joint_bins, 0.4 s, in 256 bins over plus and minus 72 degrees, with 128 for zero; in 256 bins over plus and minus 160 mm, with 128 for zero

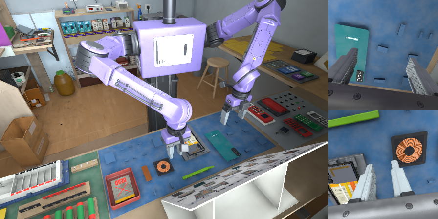R joints 105 28 59 88 82 80 23, 543 -128 51, 0 0 -100, 12 -99 0, 30. L joints 136 25 31 111 -38 -59 72, 467 166 90, 0 0 -100, -12 99 0, 88. Torso joints 729. Base. Camera 954 -294 618, -75 22 -62, 28 96 0

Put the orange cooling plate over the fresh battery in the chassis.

130 141 123 123 130 129 108 89 128 128 128 128 128 128 128 239 128 128 128 128
